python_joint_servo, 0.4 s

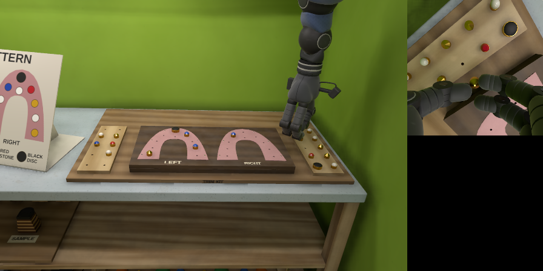R joints 87 36 -125 74 -53 6 -34, 861 -385 72, 1 0 -100, -96 27 -1, 5, tips 0 -16 159, 15 13 161, -15 10 159. Torso joints 939. Base. Camera 10 -442 484, 82 33 -47, 39 -92 4
arm.servo_j([1.524, 0.634, -2.190, 1.293, -0.924, 0.111, -0.585])
arm.gripper.move(0.005)
arm.move_thumb(0.000, -0.016, 0.159)
arm.move_index(0.015, 0.013, 0.161)
arm.move_middle(-0.015, 0.010, 0.159)
torso.move(0.939)
base.move(0.000, 0.000, 0.000)

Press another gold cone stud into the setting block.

arm.servo_j([1.523, 0.650, -2.151, 1.502, -0.958, -0.012, -0.438])
arm.gripper.move(0.002)
arm.move_thumb(0.000, -0.015, 0.158)
arm.move_index(0.015, 0.011, 0.160)
arm.move_middle(-0.015, 0.009, 0.159)
